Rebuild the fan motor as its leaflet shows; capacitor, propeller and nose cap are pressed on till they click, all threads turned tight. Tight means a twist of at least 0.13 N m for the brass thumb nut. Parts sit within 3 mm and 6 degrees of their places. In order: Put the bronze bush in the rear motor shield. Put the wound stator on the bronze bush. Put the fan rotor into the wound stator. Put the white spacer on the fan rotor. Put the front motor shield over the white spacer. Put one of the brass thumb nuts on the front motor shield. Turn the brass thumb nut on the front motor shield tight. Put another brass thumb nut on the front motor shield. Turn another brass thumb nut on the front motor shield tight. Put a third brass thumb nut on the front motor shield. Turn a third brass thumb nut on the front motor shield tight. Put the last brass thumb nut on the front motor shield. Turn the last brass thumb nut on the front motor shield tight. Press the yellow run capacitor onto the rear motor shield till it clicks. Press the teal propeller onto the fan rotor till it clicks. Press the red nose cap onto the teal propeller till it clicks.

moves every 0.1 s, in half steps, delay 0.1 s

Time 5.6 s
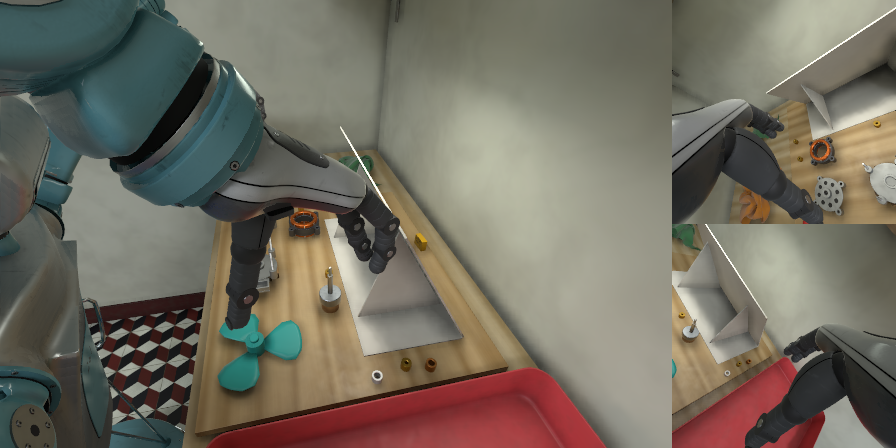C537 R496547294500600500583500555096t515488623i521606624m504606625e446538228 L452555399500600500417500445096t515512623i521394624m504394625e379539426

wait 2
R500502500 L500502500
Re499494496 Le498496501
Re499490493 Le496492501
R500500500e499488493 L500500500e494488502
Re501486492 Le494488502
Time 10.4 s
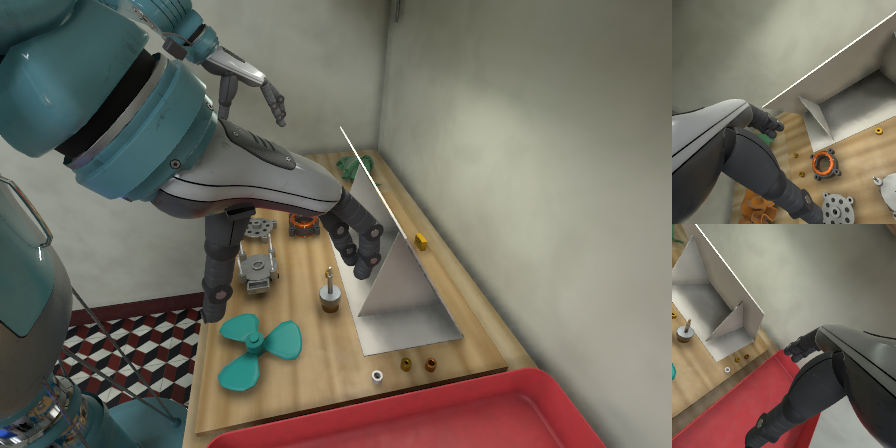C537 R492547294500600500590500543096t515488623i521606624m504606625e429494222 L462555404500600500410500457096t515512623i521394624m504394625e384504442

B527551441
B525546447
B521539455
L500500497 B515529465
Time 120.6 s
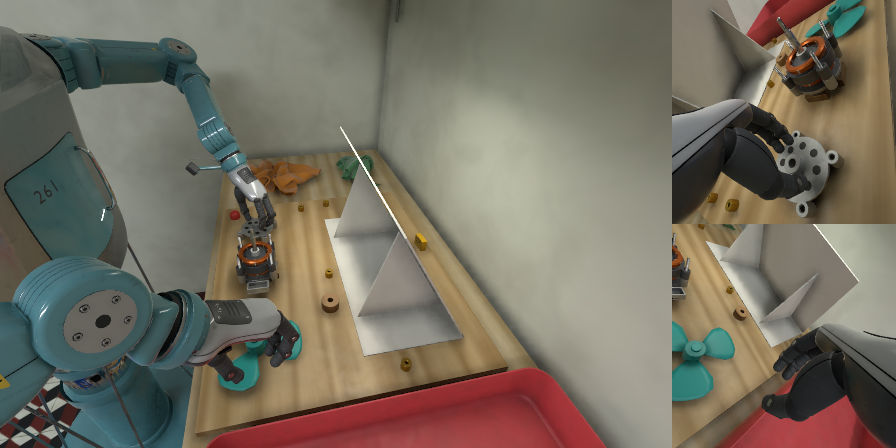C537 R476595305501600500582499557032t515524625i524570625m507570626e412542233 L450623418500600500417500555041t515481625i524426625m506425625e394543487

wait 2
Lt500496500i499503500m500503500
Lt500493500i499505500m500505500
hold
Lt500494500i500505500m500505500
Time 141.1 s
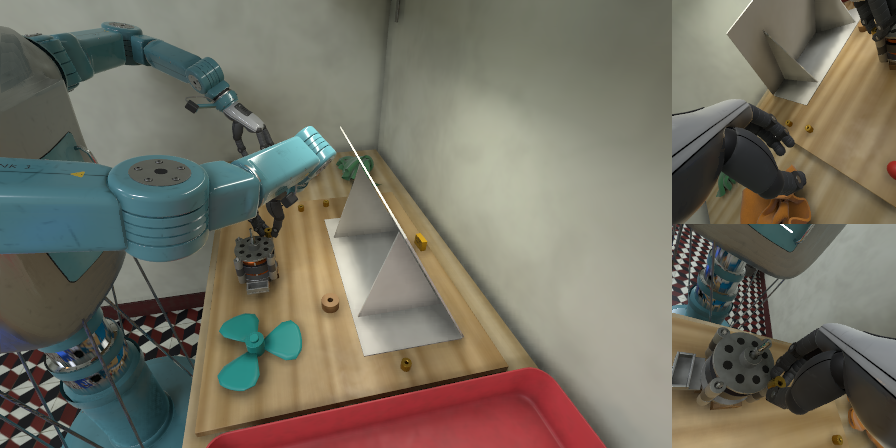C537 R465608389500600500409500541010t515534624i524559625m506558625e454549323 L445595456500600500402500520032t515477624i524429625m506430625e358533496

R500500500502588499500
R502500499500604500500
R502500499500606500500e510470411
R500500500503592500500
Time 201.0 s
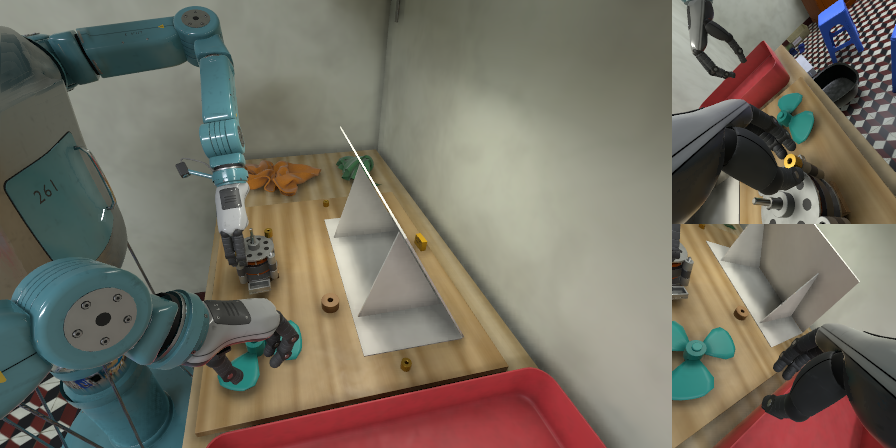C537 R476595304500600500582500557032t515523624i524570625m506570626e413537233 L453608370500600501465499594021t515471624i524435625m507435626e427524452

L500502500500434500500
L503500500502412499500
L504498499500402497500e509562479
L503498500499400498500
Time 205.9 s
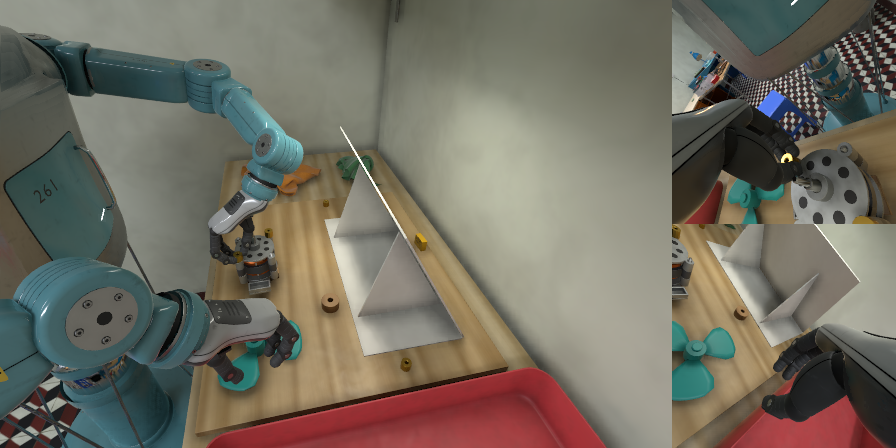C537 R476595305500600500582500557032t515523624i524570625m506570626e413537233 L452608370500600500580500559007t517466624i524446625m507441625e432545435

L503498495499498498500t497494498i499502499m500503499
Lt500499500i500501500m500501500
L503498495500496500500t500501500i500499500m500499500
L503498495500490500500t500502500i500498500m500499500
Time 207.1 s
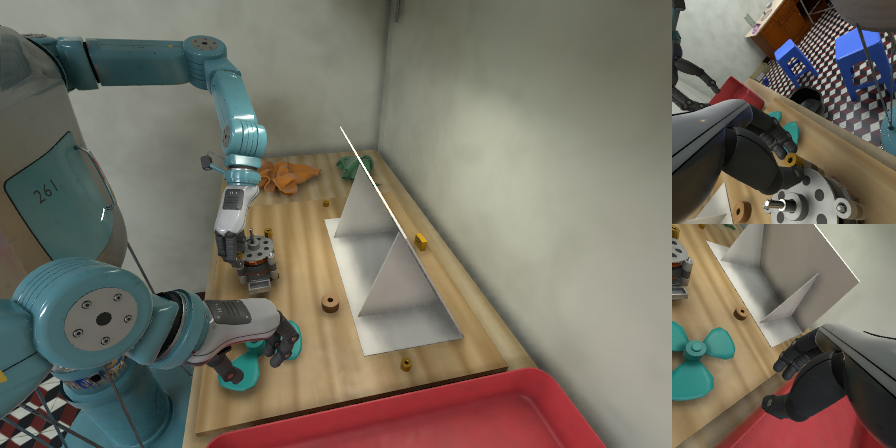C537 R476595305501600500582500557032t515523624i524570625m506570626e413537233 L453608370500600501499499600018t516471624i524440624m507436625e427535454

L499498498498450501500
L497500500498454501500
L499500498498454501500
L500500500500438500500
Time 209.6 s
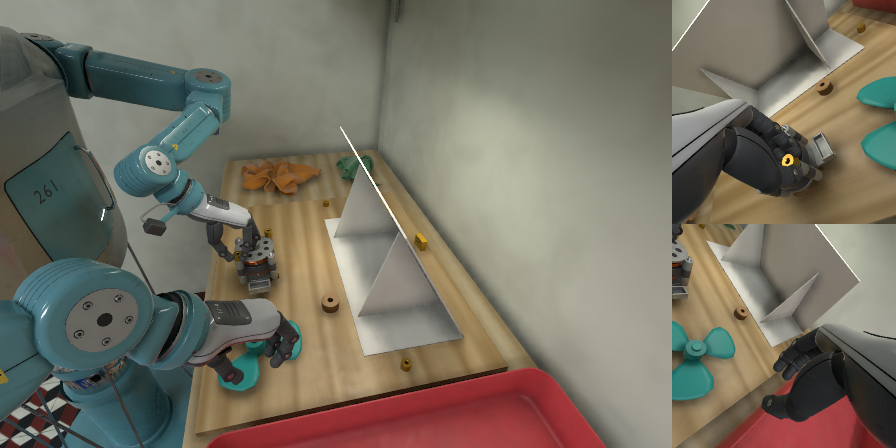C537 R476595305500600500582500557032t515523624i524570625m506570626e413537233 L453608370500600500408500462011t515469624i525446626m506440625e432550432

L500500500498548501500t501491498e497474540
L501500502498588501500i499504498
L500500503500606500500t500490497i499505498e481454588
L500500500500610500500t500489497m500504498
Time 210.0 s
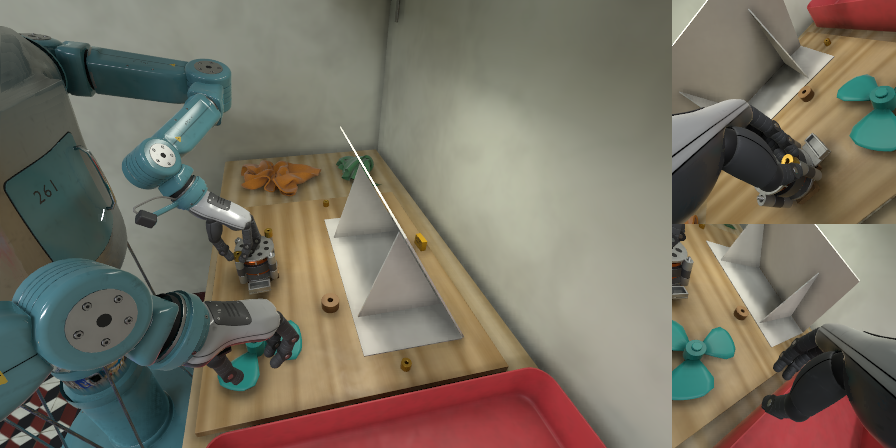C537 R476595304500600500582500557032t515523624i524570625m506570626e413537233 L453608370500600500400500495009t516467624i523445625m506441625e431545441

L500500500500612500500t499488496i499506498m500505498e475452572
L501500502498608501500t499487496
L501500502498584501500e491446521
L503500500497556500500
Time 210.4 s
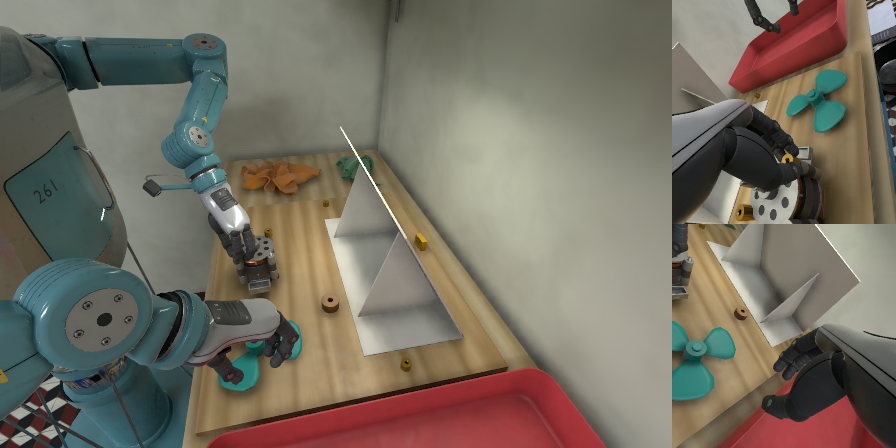C537 R476595305500600500582500557032t515523624i524570625m506570626e413537233 L452608370499600501427499569009t517466624i524445625m506441625e426535455

L503500500497544500500e505446482
L503500500500542500500
L503500500500540500500
L506500500500540500500e506476476
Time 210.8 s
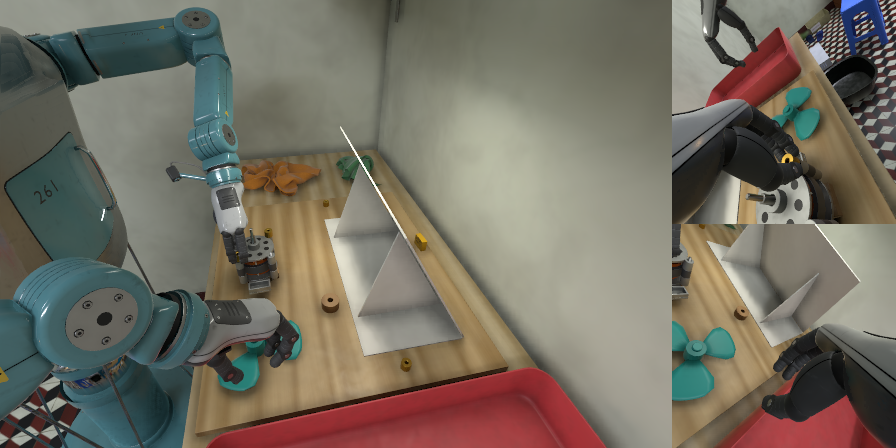C537 R476595305500600500582500557032t515523624i524570625m506570626e413537233 L452608370500600500461500592009t517466624i524445625m506441625e427520450

L507500499500540500500e501532510
L506500498500540500500t498488496e498574525
L504500499500542500500
L504500499500542500500e496574511
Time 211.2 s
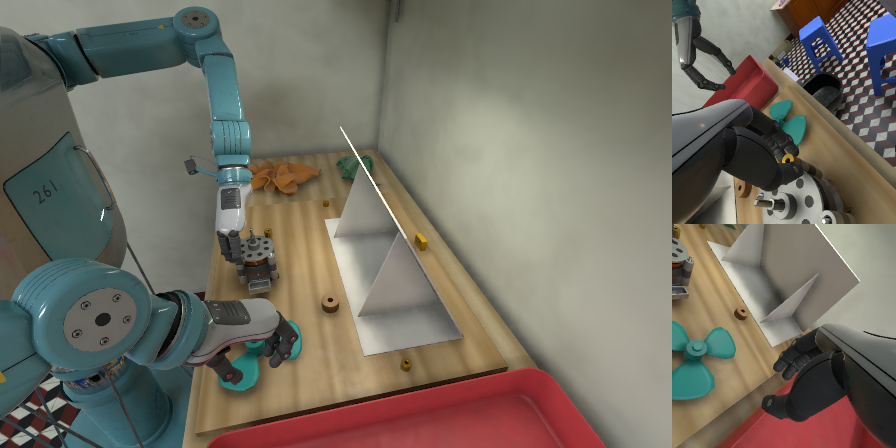C537 R476595305500600500582500557032t515523624i524570625m506570626e413537233 L452608370500600501486499599009t517467624i524445625m506442625e427527452

L504500499500548500500
L504500499500572500500
L506500498500596500500t496488496
L505500496498608501500
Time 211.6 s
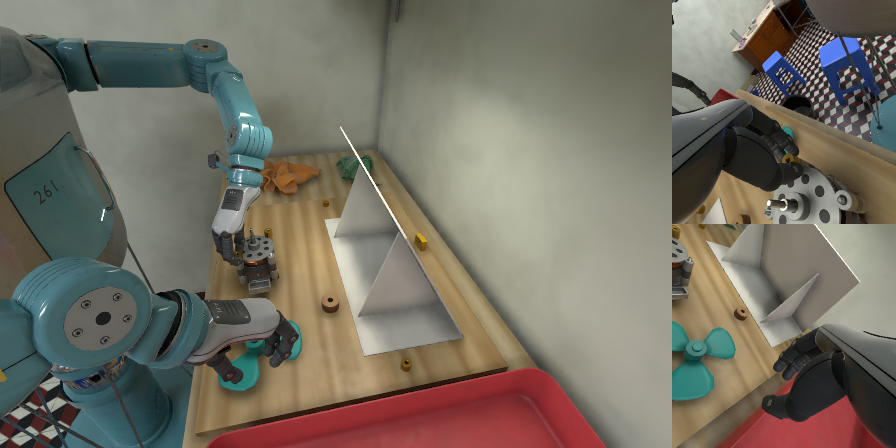C537 R476595305501600500582500557032t515523624i524570625m506570626e413537233 L452608370500600501526499597009t517466624i524444625m506441625e428540451

L505500496498602501500e525516404
L503498495498562501500
L503498495500522500500
hold
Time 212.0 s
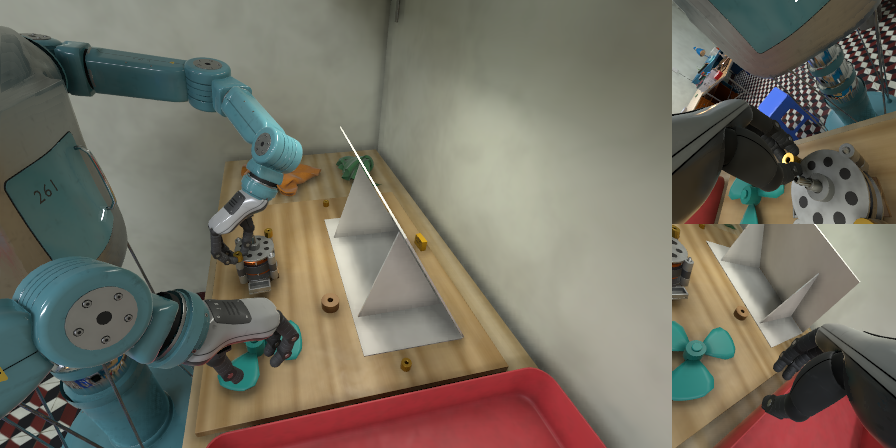C537 R476595305501600500582500557032t515523624i524570625m506570626e413537233 L452608370500600500579500561009t516466624i524444626m506441625e432545436

hold
Lt498492498i499505499m500504499
L502500496500498500500t500498500i500501500m500501500
L502500496500496500500t500501500i500499500m500499500
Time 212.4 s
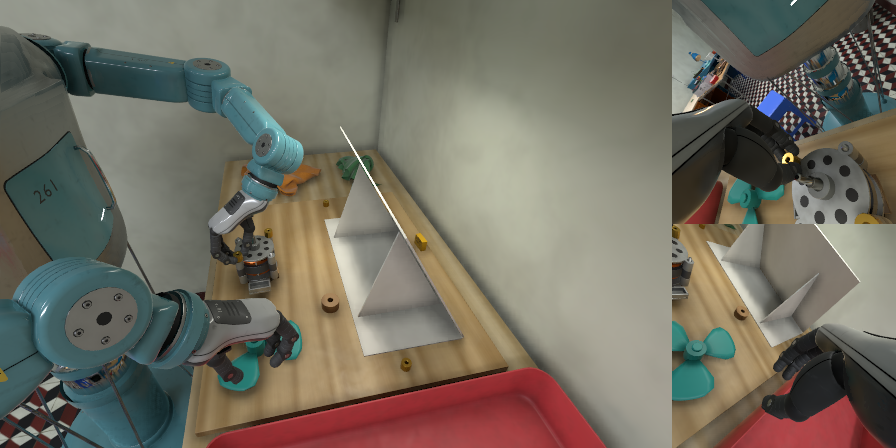C537 R476595305500600500582500557032t515523624i524570625m506570626e413537233 L452608370500600500580500560009t516466624i524444626m506441625e432545435

L502500496500490500500t500501500
L502500496500458500500t500502499i499498499m500498499
L500500497500422500500t500502500i499498500m500497500e482492571
L500500500499404498500t500503499i499497499m500496500
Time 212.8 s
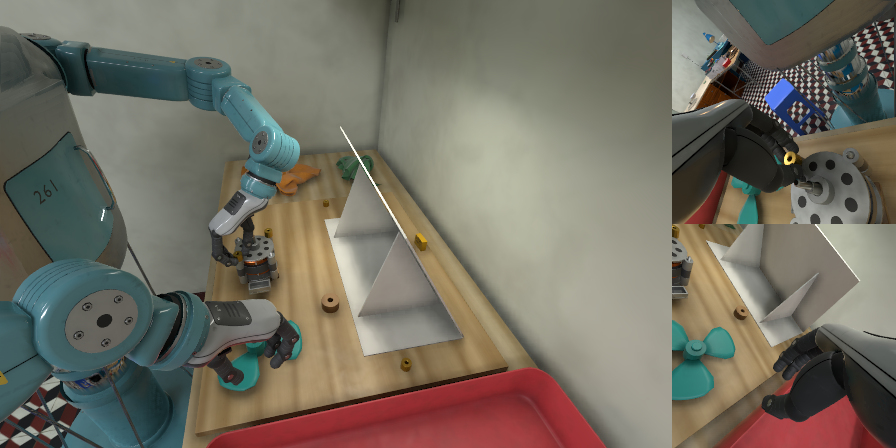C537 R476595304500600500582500557032t515523624i524570625m506570626e413537233 L453608370500600501565499576014t516469624i524440626m506439625e431545439

L500500500498404501500t500503500e477470571
L499498498498416501500t500502500
L499498498500428500500t500500501i500496500e491440526
L500500500499434498500e498424507
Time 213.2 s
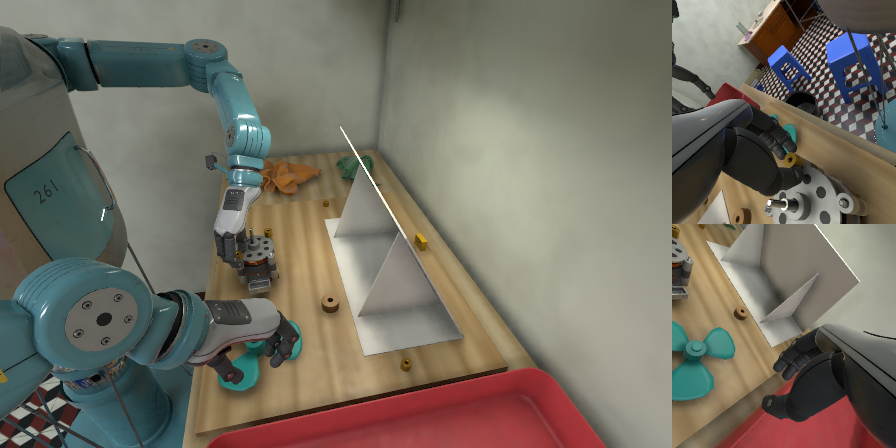C537 R476595305500600500582500557032t515523624i524570625m506570626e413537233 L453608370500600501506499600020t516472624i524438625m506436625e427539453

L500500500497442500500t499499500i500498500e502420490
L497500500498450501500
L497498500500456503500
L499500498498456501500
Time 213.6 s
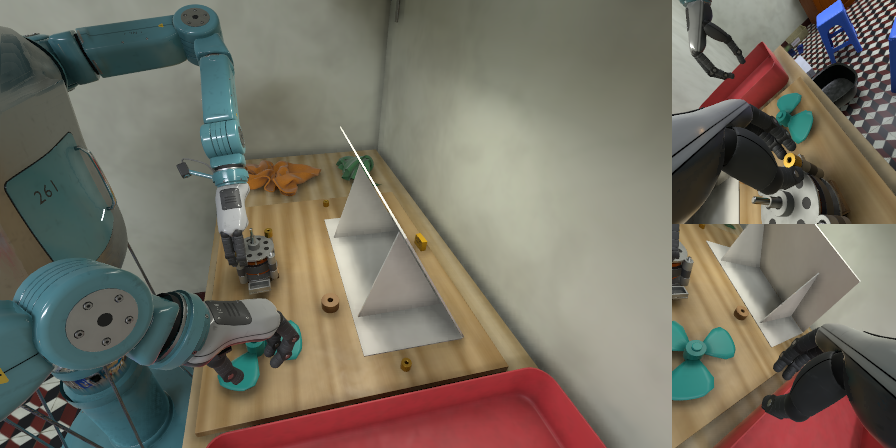C537 R476595304500600500582500557032t515523624i524570625m506570626e413537233 L453608370500600501466499594020t515471624i524436625m506436625e427524452

L500502500500442500500
L501500502500420500500e498568510
L503498500499404498500
L504498499500400497500e515554460
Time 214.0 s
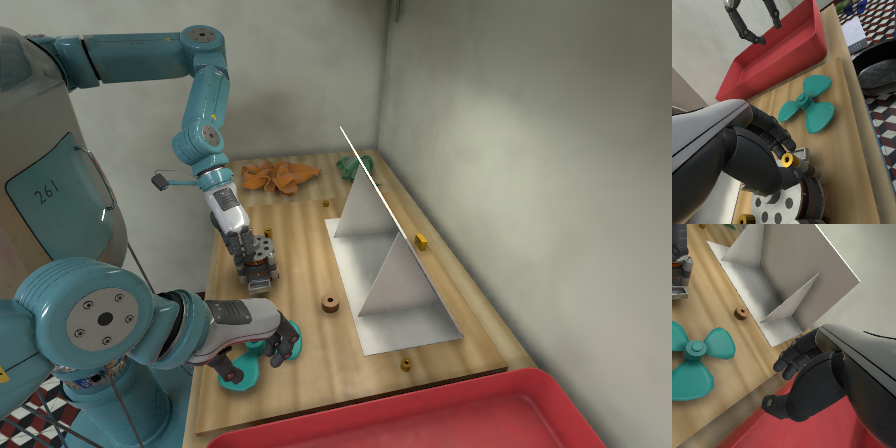C537 R476595305500600500582500557032t515523624i524570625m506570626e413537233 L452608370499600500426499567020t515471624i524436625m506436625e426533455

L503498500502400499500
L502500499500400500500
L500502500500400500500e520540416
L498502501503402500500
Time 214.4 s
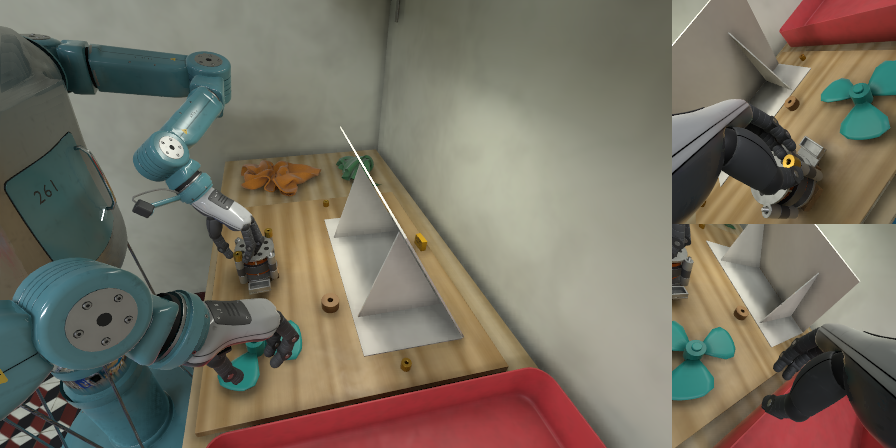C537 R476595305500600500582500557032t515523624i524570625m506570626e413537233 L453608370499600499400499499020t515471624i524436625m506436625e430544444

L497500500503428500500
L497500500503466500500
hold
hold
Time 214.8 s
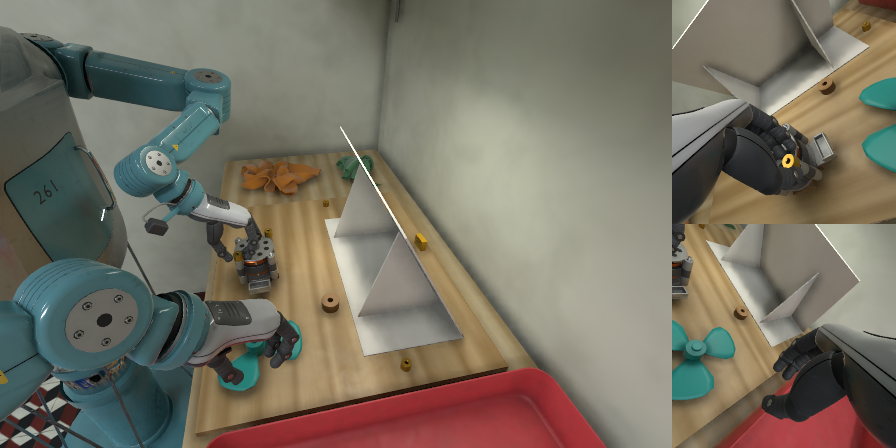C537 R476595305500600500582500557032t515523624i524570625m506570626e413537233 L453608370500600500409500458020t515471624i524436625m506436625e432550432

hold
Lt500496500i500504500m500505500
L500500500500502500500
Li500504500
L500500500500502500500t500501500i500504500m500505500
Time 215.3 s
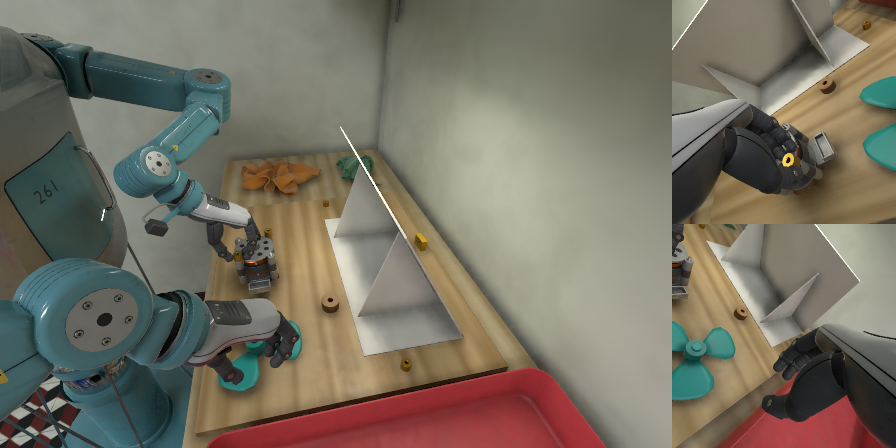C537 R476595305500600500582500557032t515523624i524570625m506570626e413537233 L453608370500600500409500459015t515469624i524438625m506439625e432550432

L500500500500504500500i500504500m501500500
Li500504500
L500502500500502500500i500505500m500499499
L500502500500502500500t500498500i500501500m499502500
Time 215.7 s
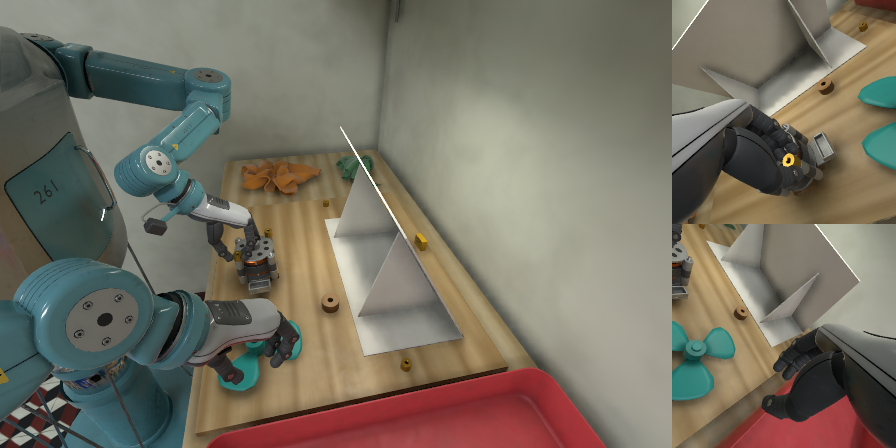C537 R476595305500600500582500557032t515523624i524570625m506570626e413537233 L453608370500600500408500461014t515470624i524442625m507440626e432549432

L500500500500504500500t501494499i499502499m499505499
L499500498500510500500m500504499
L500500500500546500500i499503499e497474537
L500500500500588500500t500494498i499504498m500504498
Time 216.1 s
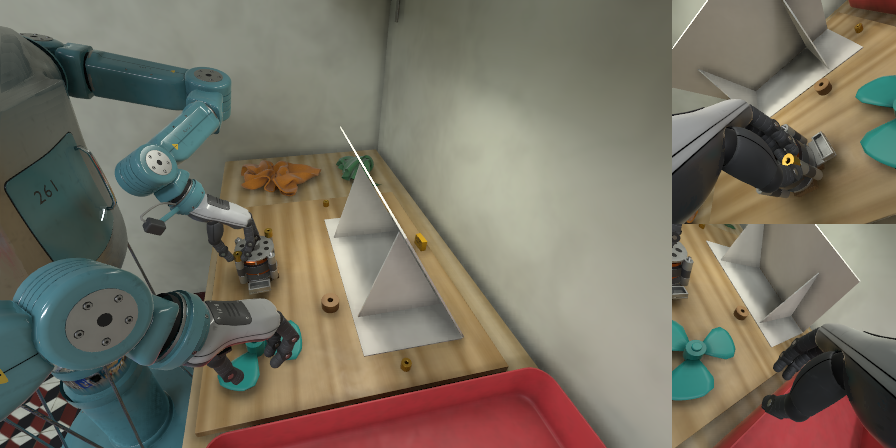C537 R476595305500600500582500557032t515523624i524570625m506570626e413537233 L453608370500600500407500464011t515468624i524443625m506441625e432549433

L500500500500608500500t500492498e481454588
L500500500498612501500t499491497i499504498m499504498
L500500500498612501500t499490497m500505498e475450572
L500500500498608501500t499489497i499505499
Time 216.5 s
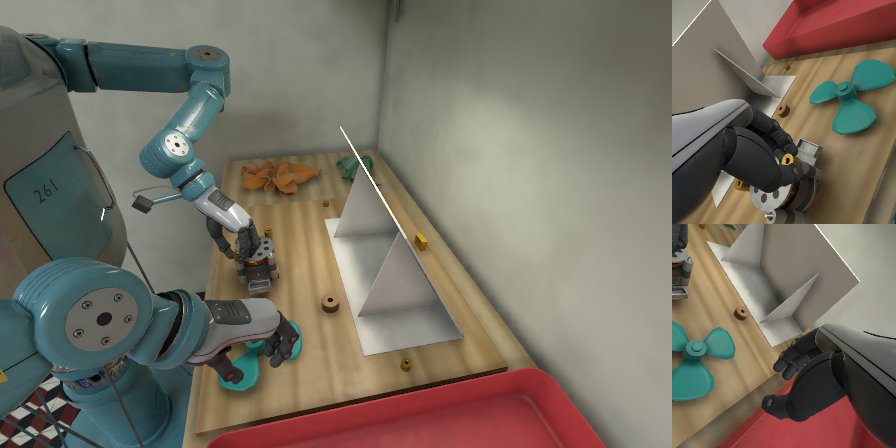C537 R476595305501600500582500557032t515523624i524570625m506570626e413537233 L453608370500600501406499535010t516468624i523444625m506442625e428540449

L501498502500584500500m500505498
L503498500497558500500
L503500500498546501500e504448486
L503500500500544500500
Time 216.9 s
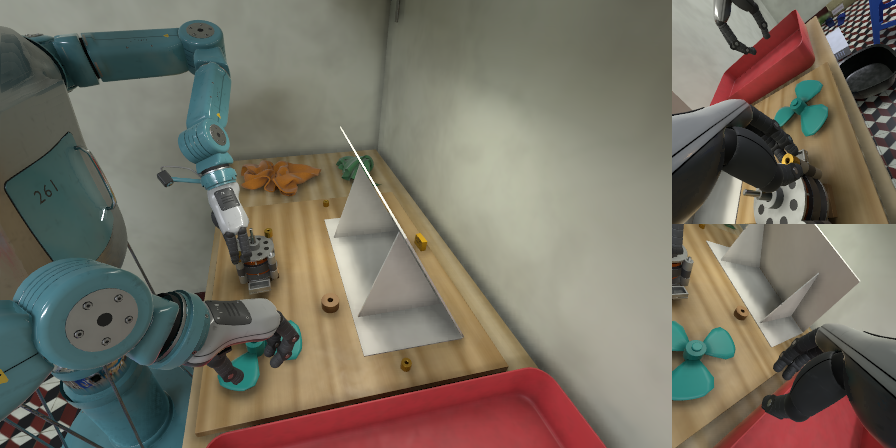C537 R476595305500600500582500557032t515523624i524570625m506570626e413537233 L452608370500600500448500586010t516468624i523444625m506442625e427526454

L503500500500542500500e508454469
L506500500500542500500e503496492
L504500499500542500500e499546514
L504500499500544500500e497574521
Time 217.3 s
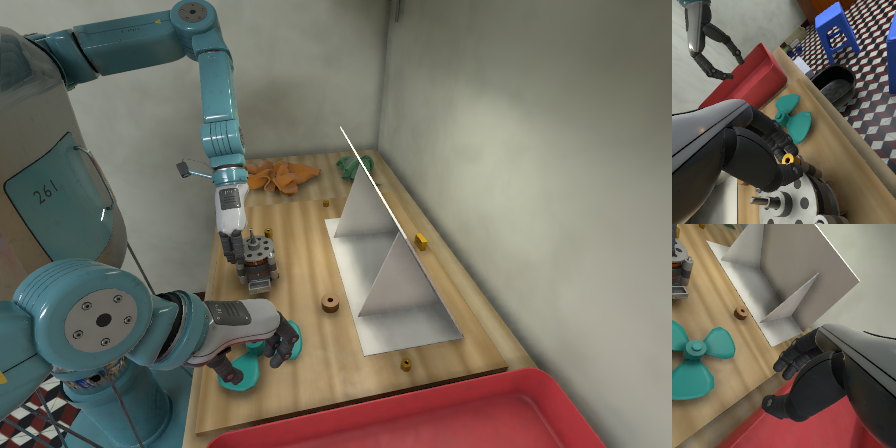C537 R476595304500600500582500557032t515523624i524570625m506570626e413537233 L452608370500600501474499597010t516468624i523444625m506443625e427522451

L504500499500544500500t497489496i499504498e495578518
L504500499500546500500e497574505
L504500499500566500500
L503500497500592500500
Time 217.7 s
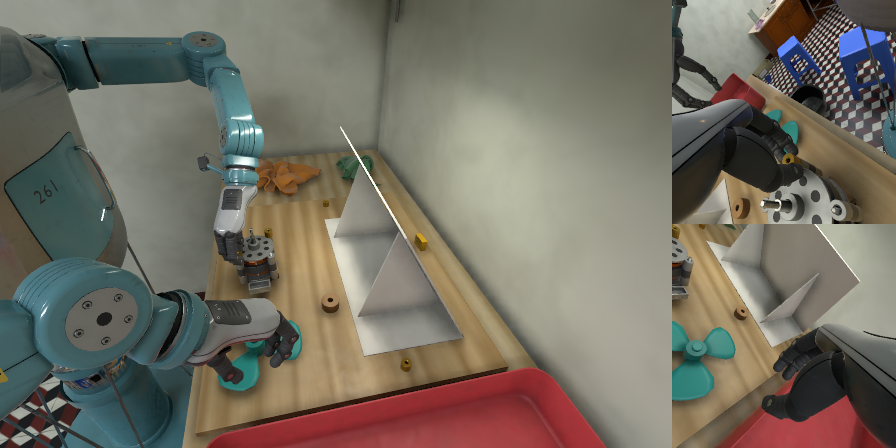C537 R476595305501600500582500557032t515523624i524570625m506570626e413537233 L452608370500600501506499600010t517468624i523443625m506443625e427537454

L503498497498608501500
L502498499498610501500
L500498497498576501500
L500498497500532500500
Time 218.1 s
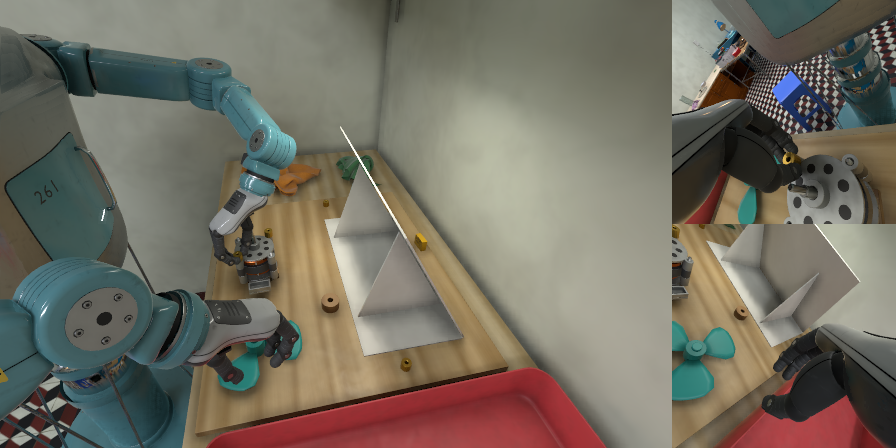C537 R476595305500600500582500557032t515523624i524570625m506570626e413537233 L453608370500600500571500570009t515466623i524442625m506443625e431546440

L500498497
hold
Lt498492498m500504498
Lt499497499i500502499m500502499
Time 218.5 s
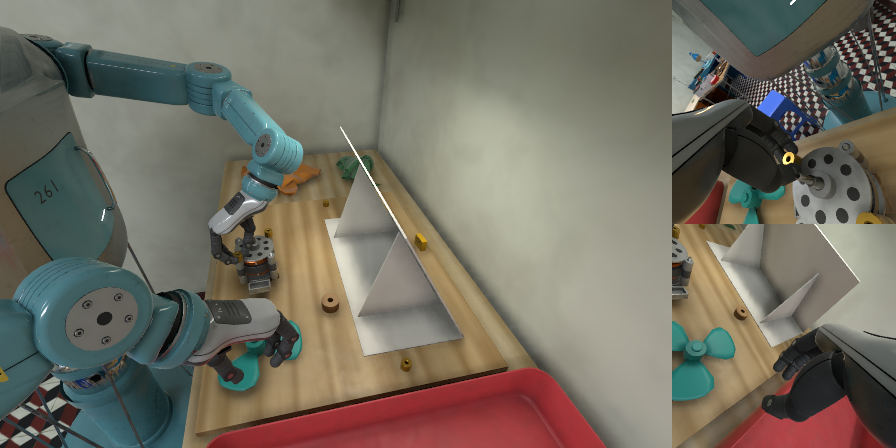C537 R476595305500600500582500557032t515523624i524570625m506570626e413537233 L453608370500600500580500559009t515467623i524442625m506443625e432547436

L500498497501498502500t500501500i500499500m500499500
L500498497501496502500t500501500
L500500497500494500500t500502500i500498500m500498500
L502500499500466500500t500502500i500498500m500497500e494494529
L500500500500428500500i500498500
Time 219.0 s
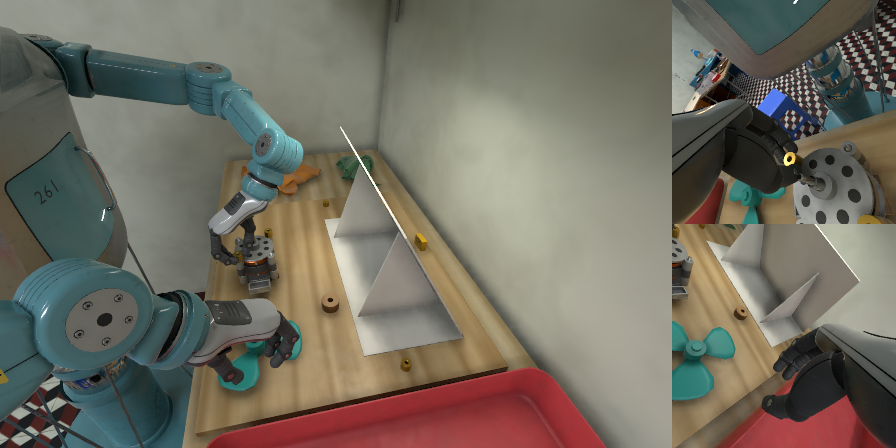C537 R476595305500600500582500557032t515523624i524570625m506570626e413537233 L453608370500600500579500561013t515469624i524440625m506442625e432547436

L500500503500406500500
L500500503500402500500i500497500m500497500e475474578
L500498500498412501500m500497500
L499498498497424500500e489446536
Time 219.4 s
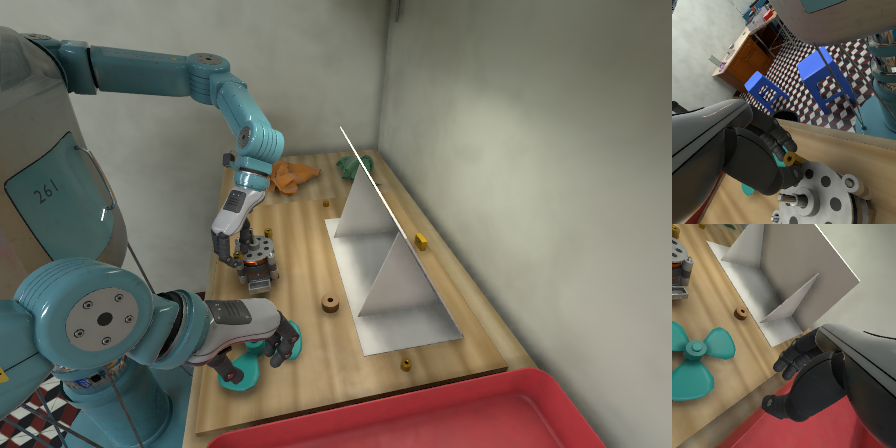C537 R476595305500600500582500557032t515523624i524570625m506570626e413537233 L453608370500600501529499596017t515470624i524438625m506439625e428543450

L500500500499430498500
L500500500500438500500e502428499
L497500500498444501500
L497500500498446501500
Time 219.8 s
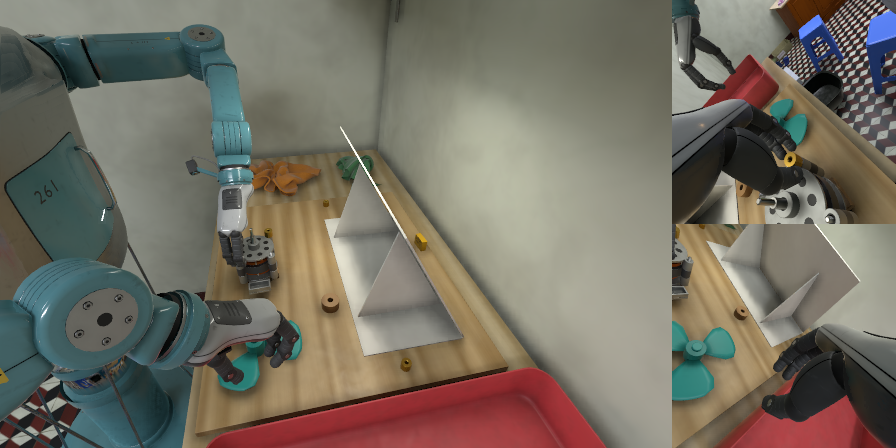C537 R476595305500600500582500557032t515523624i524570625m506570626e413537233 L453608370501600501478499597019t515470624i524436625m506436625e426530455

L497500500498442501500
L500500500500426500500m500499500
L503500500500412500500t500500501e500562494
L504498499499404498500
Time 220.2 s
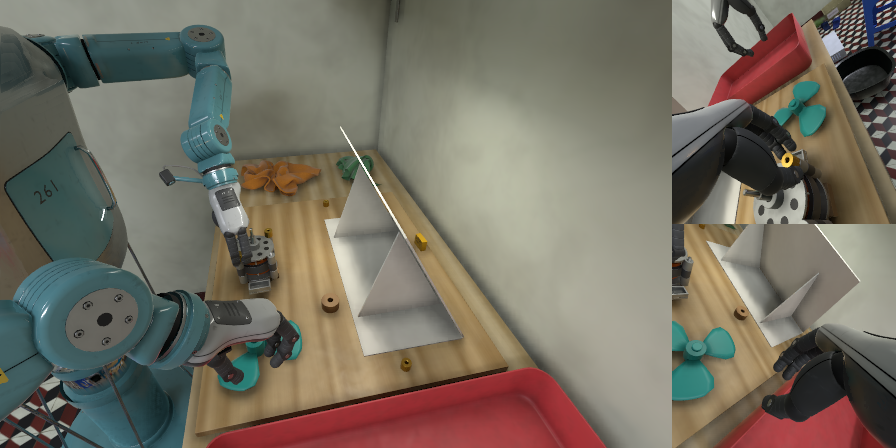C537 R476595305500600500582500557032t515523624i524570625m506570626e413537233 L452608370499600501437499578019t515470624i524436625m506436625e426535456

L503498500500402497500e518550450
L501500502502400499500e525540431
L500502500500400500500
L500500500503400500500
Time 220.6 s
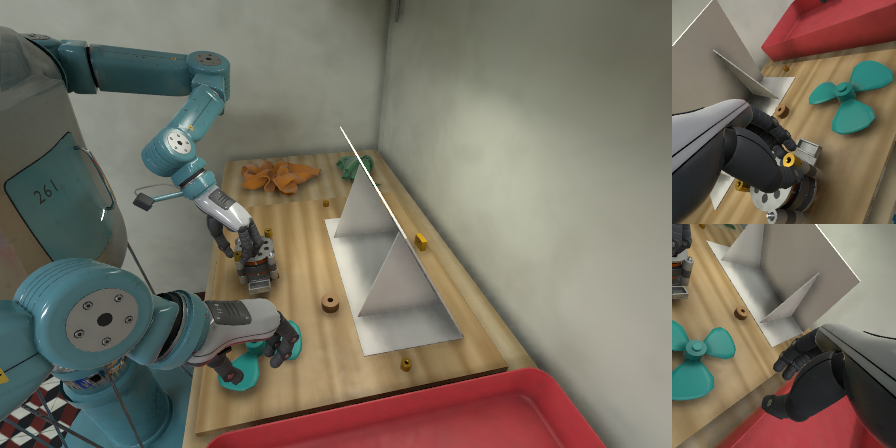C537 R476595305500600500582500557032t515523624i524570625m506570626e413537233 L453608370500600499402500518020t515471625i524436625m506435625e429545447

L498500501503410500500e511536419
L497500500503446500500
hold
hold
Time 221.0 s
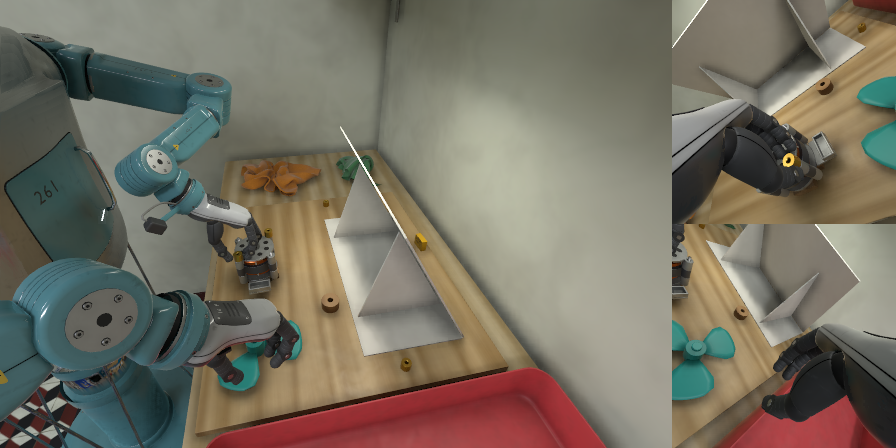C537 R476595304500600500582500557032t515523624i524570625m506570626e413537233 L453608370500600499409500459020t515471625i524436625m506435625e431552433

hold
Lt500496500i500503500m500502501
L502500499500502500500t500494500i500505500m500504501
Lt500494500i500505500m500505500
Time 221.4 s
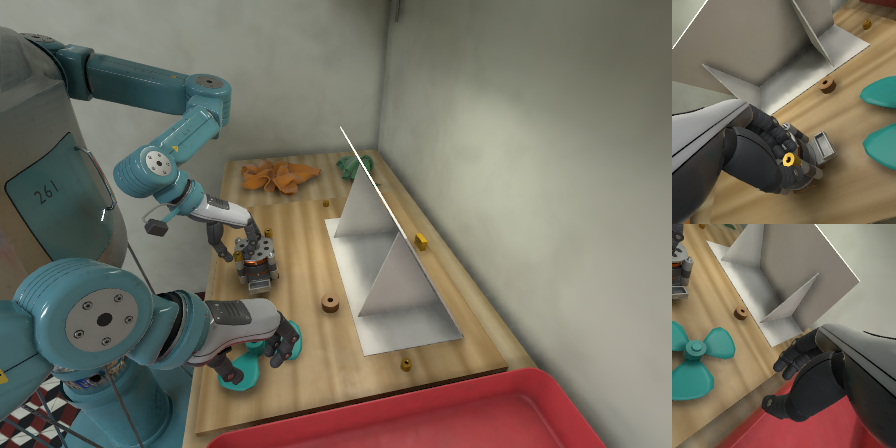C537 R476595305500600500582500557032t515523624i524570625m506570626e413537233 L453608370500600500409500459018t515469625i524437625m506436625e431552432

L501500502500502500500t500499500i500505500m500506500
L501502502500502500500i500505500m500506499
L501502502500504500500i500505500m500501500
Li500506500m500499499
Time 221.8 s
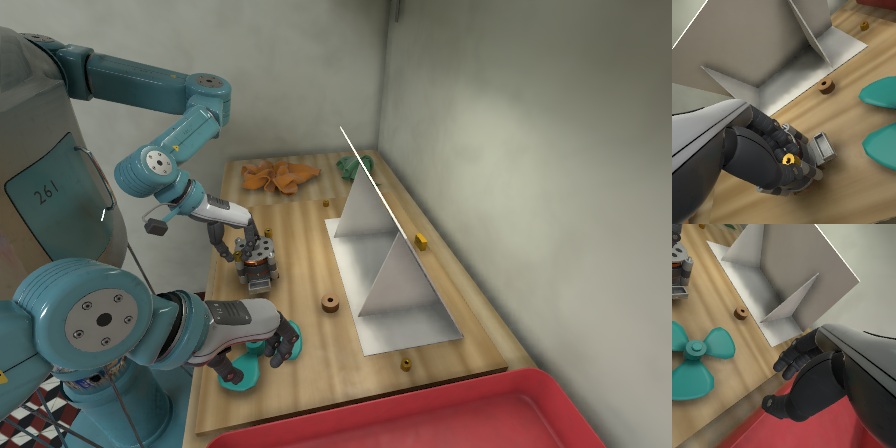C537 R476595305500600500582500557032t515523624i524570625m506570626e413537233 L453608370500600500408500460012t515469625i524443626m506441626e431552433

L498500501500502500500t500494498i499501499m500502499
L499500498500502500500t500489497i499503498m500505498
L500502500500510500500
L500500500500548500500t500489497i499505498m500505498
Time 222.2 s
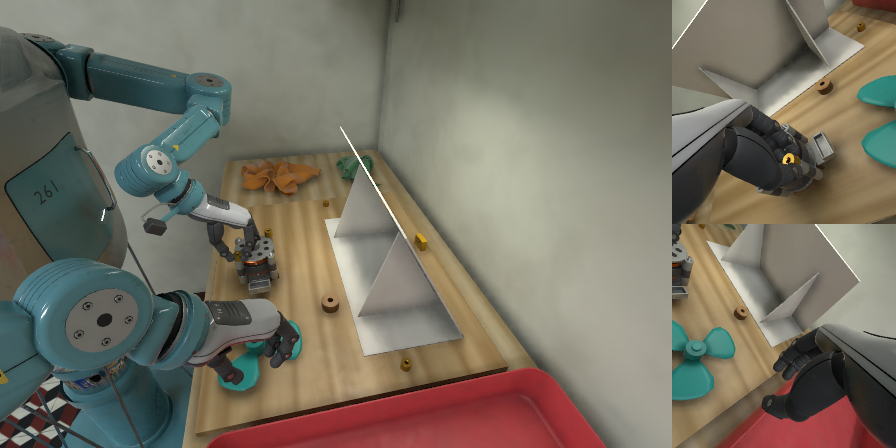C537 R476595304500600500582500557032t515523624i524570625m506570626e413537233 L453608370500600500407500463010t515467625i524444626m506441625e431552433

L500500500500588500500m500506498e489460576
L501500502500608500500t501488497i498505498
L501500502500612500500t501487496i498506498m499506498e476452588
L500500500498612501500t501485496
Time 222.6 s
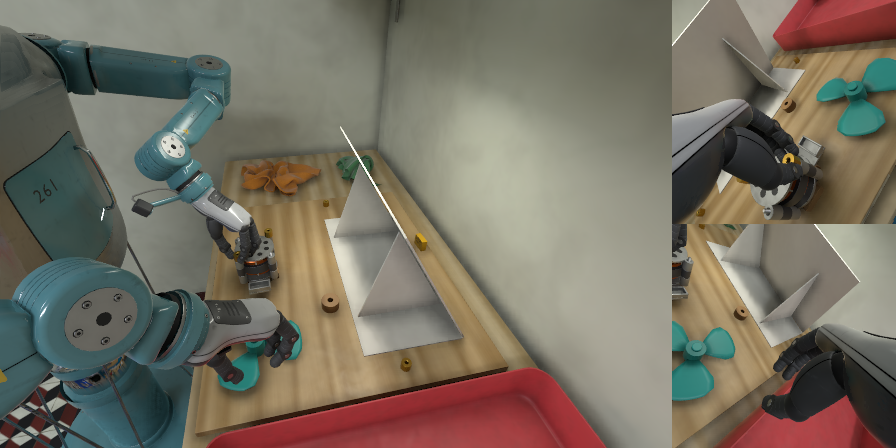C537 R476595305501600500582500557032t515523624i524570625m506570626e413537233 L453608370500600501403500525010t516467625i524444625m507442625e429545446

L498502501498608501500t500485495m499507497e482442550
L501500502498586501500i499507497
L501500502498562501500e502440499
L500500500498552501500e507436481
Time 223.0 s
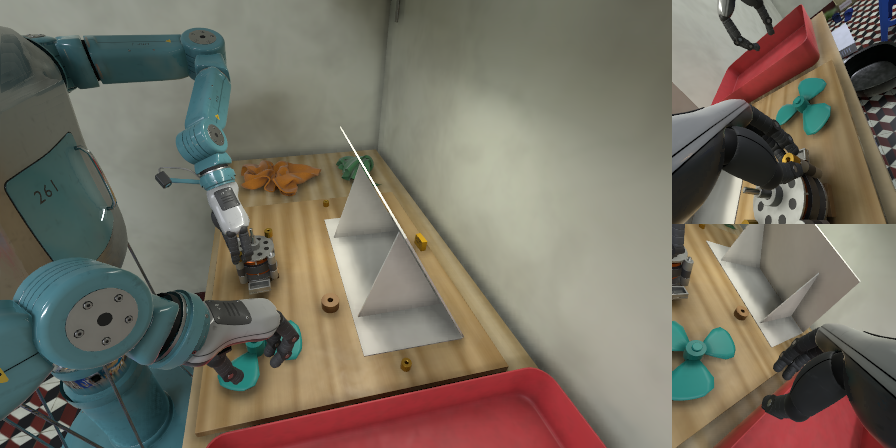C537 R476595305500600500582500557032t515523624i524570625m506570626e413537233 L452608370499600501442499581009t516466625i524444625m506442625e426534456

L500500500500548500500
L503500500500546500500
L504500499499544498500e503514497
L504500499499544498500e496562522
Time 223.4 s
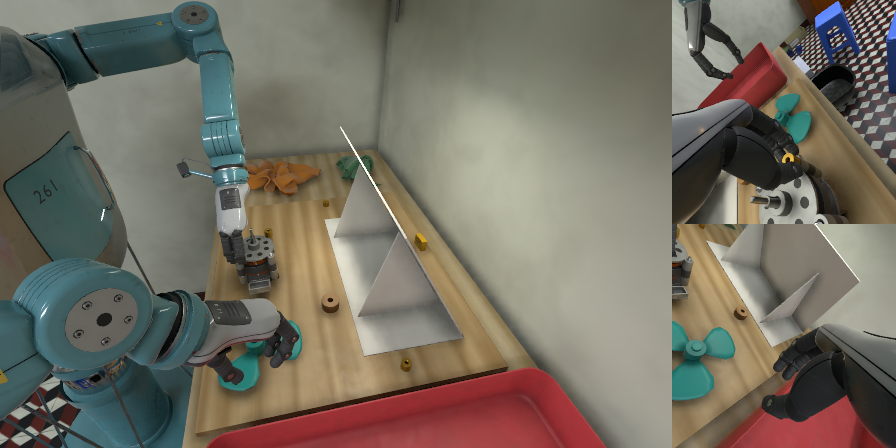C537 R476595304500600500582500557032t515523624i524570625m506570626e413537233 L452608370500600501474499597009t516467625i524444625m506442625e427522451

L503500500500546500500e494580521
L503500500500546500500e495574510
L503500500500558500500e501576489
L503500500500582500500
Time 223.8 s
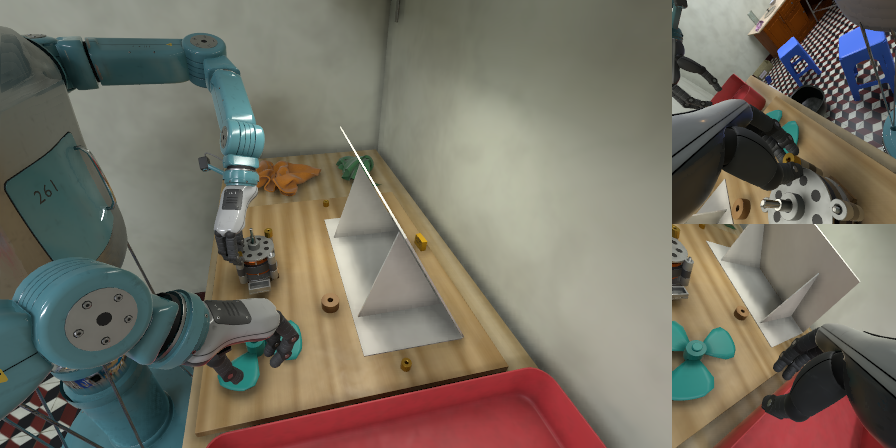C537 R476595305501600500582500557032t515523624i524570625m506570626e413537233 L452608370500600500508500600009t516467624i524444625m506443625e427536454

L503500500500602500500t498486496i498507498
L502500499500612500500
L502500499500592500500e524508412
L500498497500548500500
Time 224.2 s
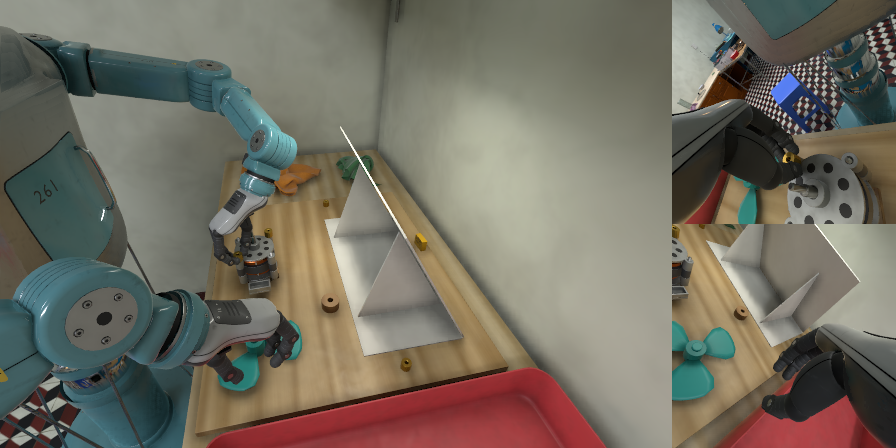C537 R476595305500600500582500557032t515523624i524570625m506570626e413537233 L453608370500600500572500569008t516466625i525443626m506443625e430546442

hold
hold
hold
Lt499492498i499504499m500503499
L502500499t500499500i500501500m500501500
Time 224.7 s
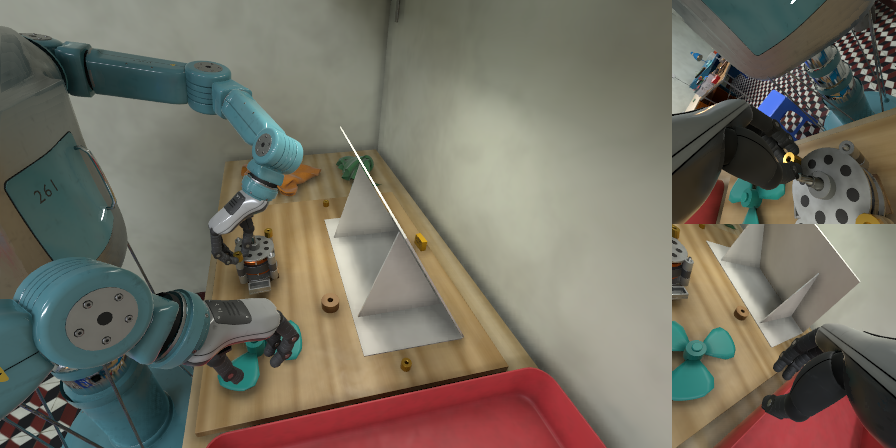C537 R476595305500600500582500557032t515523624i524570625m506570626e413537233 L453608370500600499580500560009t516467625i525443626m506443625e432546436

L502500499501498502500t500501500i500499500m500499500
L500500497501490502500t500502500i500498500m500498500
L500500500502458499500t499502499i500498499m500498499
L501500502502422499500t499502500i500498500m500497500e481494572
L500500503500404500500t499504500i500494500m500495500
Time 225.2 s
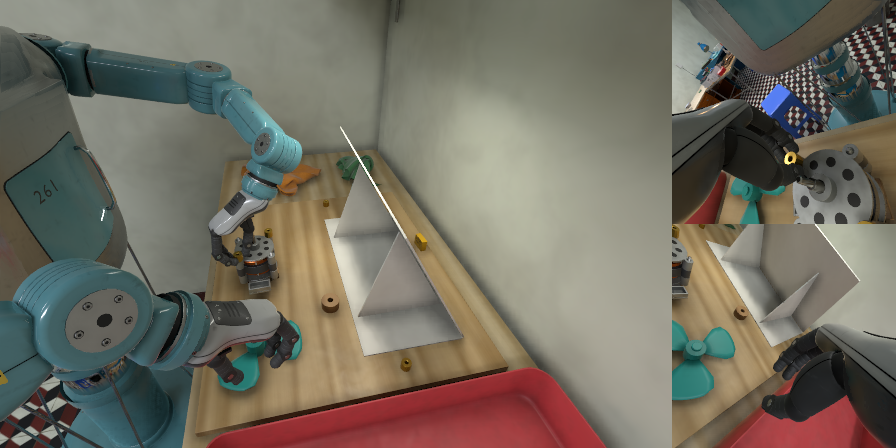C537 R476595304500600500582500557032t515523624i524570625m506570626e413537233 L453608370500600500571500570014t516469625i525441626m506441625e431546439

L498500501500404500500t500502500i499494499e477472574
L500500500498414501500i499496499
L500500500497426500500i499499500e489446533
L501500502499432498500
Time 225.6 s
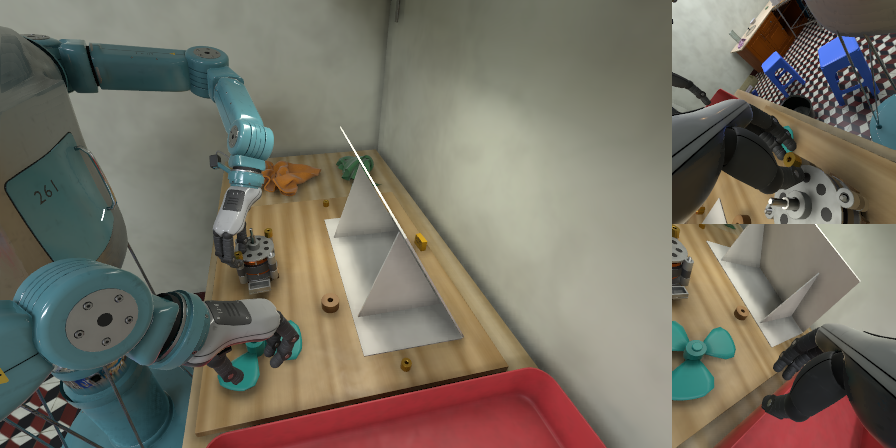C537 R476595305500600500582500557032t515523624i524570625m506570626e413537233 L453608370500600501511499599021t515472625i524435625m506436625e426541454

L500498500500440500500e503432495
L497500500498446501500
L497500500498446501500
L498500501498438501500
